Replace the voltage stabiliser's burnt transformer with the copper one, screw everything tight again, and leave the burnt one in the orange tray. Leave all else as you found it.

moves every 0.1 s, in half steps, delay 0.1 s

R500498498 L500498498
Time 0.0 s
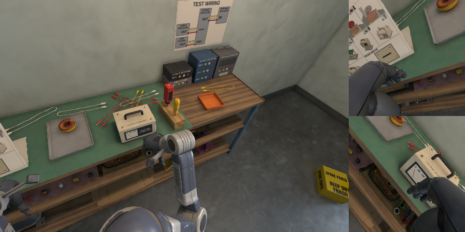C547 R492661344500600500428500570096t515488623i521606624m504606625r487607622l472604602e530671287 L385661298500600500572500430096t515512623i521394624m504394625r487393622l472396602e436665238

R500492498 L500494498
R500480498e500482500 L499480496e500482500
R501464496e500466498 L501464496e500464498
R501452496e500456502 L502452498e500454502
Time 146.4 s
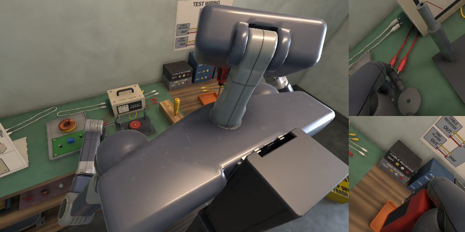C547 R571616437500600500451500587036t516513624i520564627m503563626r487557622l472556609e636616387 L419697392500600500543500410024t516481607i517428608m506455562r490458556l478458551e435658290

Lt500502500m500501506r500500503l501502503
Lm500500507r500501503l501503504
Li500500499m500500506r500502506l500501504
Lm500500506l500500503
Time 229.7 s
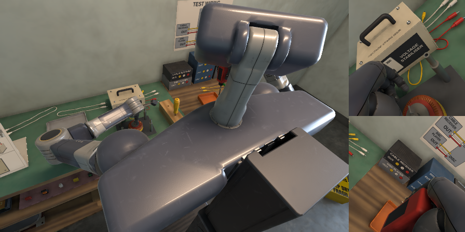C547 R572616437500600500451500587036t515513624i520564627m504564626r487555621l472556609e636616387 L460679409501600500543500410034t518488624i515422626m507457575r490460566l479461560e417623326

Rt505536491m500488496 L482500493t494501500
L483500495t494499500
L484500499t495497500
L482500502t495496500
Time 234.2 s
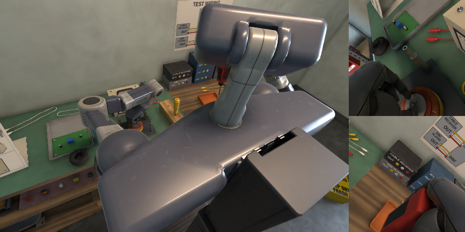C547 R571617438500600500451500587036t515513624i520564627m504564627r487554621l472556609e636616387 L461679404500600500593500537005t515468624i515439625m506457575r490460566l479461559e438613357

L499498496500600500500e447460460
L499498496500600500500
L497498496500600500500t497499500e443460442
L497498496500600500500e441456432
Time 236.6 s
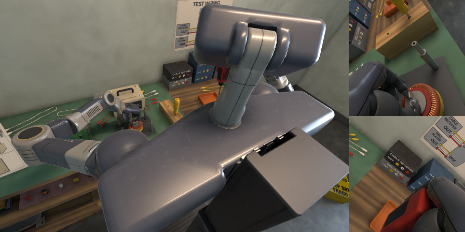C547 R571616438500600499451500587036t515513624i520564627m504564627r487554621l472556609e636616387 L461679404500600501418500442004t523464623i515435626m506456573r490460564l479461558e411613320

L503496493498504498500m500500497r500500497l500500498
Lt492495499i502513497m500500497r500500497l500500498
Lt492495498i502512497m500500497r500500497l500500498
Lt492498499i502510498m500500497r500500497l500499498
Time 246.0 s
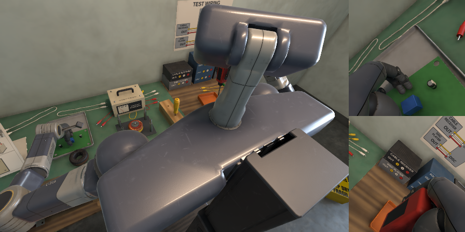C547 R571616437500600500451500587036t516513624i524564627m505564627r488555621l472556609e636616387 L382690379500600500546500411046t515484624i523422625m506422626r490460566l478461560e413624281

Lt500495500i500504500m500505500
Lt500494500i500505500
Li500505500m500506500
Rt505536491 Lt500496500i500505500m500506500
Lt500497500i500505500m500506500
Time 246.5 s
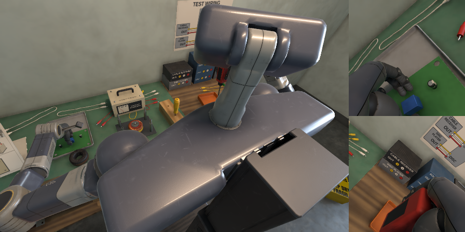C547 R571616437500600500451500587036t516513624i524564627m505564627r488555621l472556609e636616387 L382690379500600500546500411035t515478624i523428625m506428626r490460566l478461560e413624281

Lt500497500i500505500m500506500
Lt500497500i500505500m500506500
Lt500497500i500505500m500506500
Lt500496500i500505500m500506500
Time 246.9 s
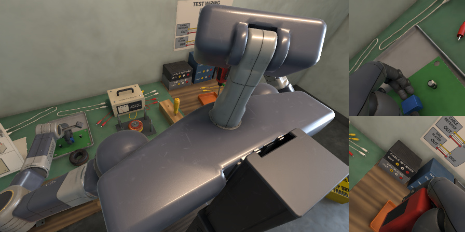C547 R571616437500600500451500587036t518513624i524564627m505564626r488555621l472556609e636616387 L382690379500600500546500411026t515475624i523433625m506435626r490460566l478461560e413624281

Lt500496500i500505500m500506500
Lt500496500i500505500m500506499
Lt500501500i500505500m500501499
Li500505500
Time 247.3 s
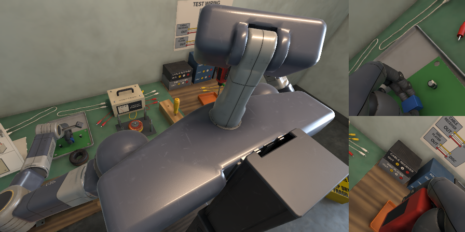C547 R571616437500600500451500587036t518513624i524564627m505564626r488555621l472556609e636616387 L382690379500600500546500411018t515473625i523439625m506441626r490460566l478461560e413624281

Lt500494499i500502500m500504499
Lt501484496i499504498m500508497r500500498l501500498
Lt502477494i498507497m499510496r500500497
Ri496477492 Lt502476492i498509496m499511495r500500497l501500497
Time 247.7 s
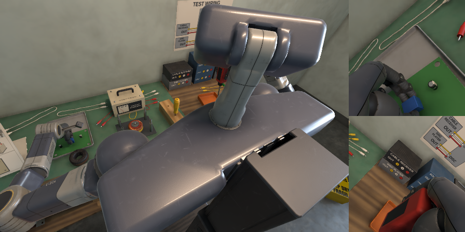C547 R571616437500600500451500587036t518513624i524564627m505564626r488555621l472556609e636616387 L382690379500600500546500411016t515473625i524442626m507442626r490460566l478461560e413624281

Li499510496m499512494r500500497
Li499510496r500500497l501500497
Lr500500497
Lr500500497l500500498
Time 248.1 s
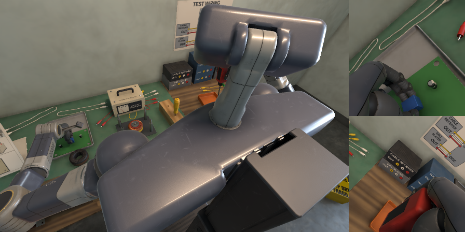C547 R571616437500600500451500587036t519514624i520565627m504563626r488555621l472556609e636616387 L382690379500600500546500411015t515471624i524442625m507442625r490460562l479461556e413624281

Rt501536491i500476491m500488495 L502496498r500500497l500500498
L502476498
L500452498r500499498l500499498
Rt500536491 L500432498
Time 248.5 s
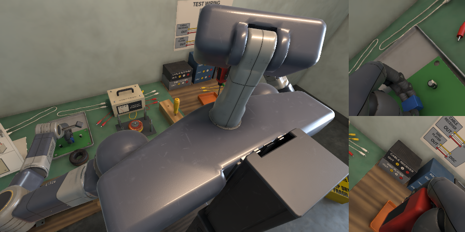C547 R571616437500600500451500587036t519514624i521565627m504563626r488555621l472556609e636616387 L382688379500600500546500411015t515471624i524442625m507442625r490460559l479461553e413623280

L502418498e489454494
L500406498r500499499l500499499e487448498
L504402499e490448500
Rt500536491 L524412505e492454502
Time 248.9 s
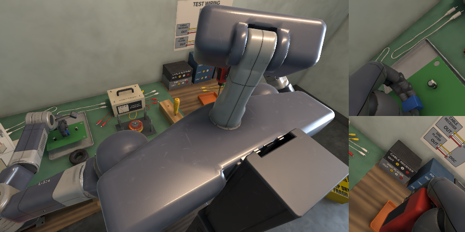C547 R571616437500600500451500587036t518513624i521565627m504563626r488555621l472556609e636616387 L382671379500600500546500411015t515471624i524442625m507442625r490459557l478459552e411614279

L546430513r499499499l500499499e493460506
L569462521e493474516
L589490527e494492520
L596502530e493500528
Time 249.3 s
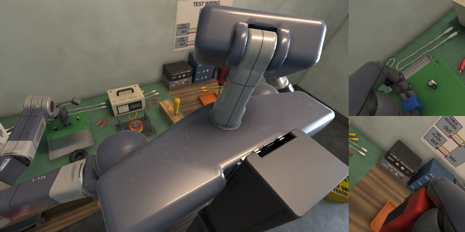C547 R571616437500600500451500587036t517513624i521565627m504564626r488555621l472556609e636615387 L394657383500600500546500411014t515471624i524442625m507442625r490458556l478458551e409605281

Rt500536491 L598504529500502500500e492496540
L597504527e493500544
L598504529e492502553
L598504529500502498500e494504560
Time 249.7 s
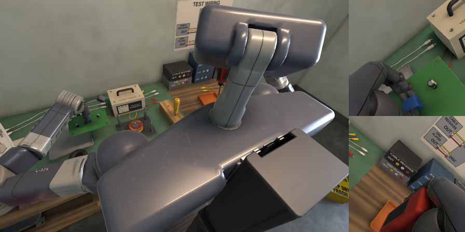C547 R571616437500600500451500587036t517513624i521565627m504564626r488555621l472556609e636615387 L415657389500600500545500411014t515471624i524442625m507442625r490458556l478458551e407605290

L597504527e498508570
L596500530e501506577
Rt499536491 L595502528e504502579
L589504525e510506580
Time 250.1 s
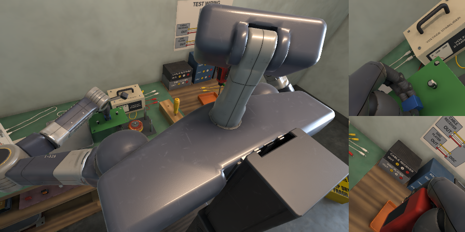C547 R571616437500600500451500587036t517513624i521564627m504564626r488555621l472556609e636615387 L434658395500600500544500410014t515471624i524442625m507442625r490458556l478458551e407606302

L578502523500502500500e513504573
L560500516e514500560
L543500510
L523500503
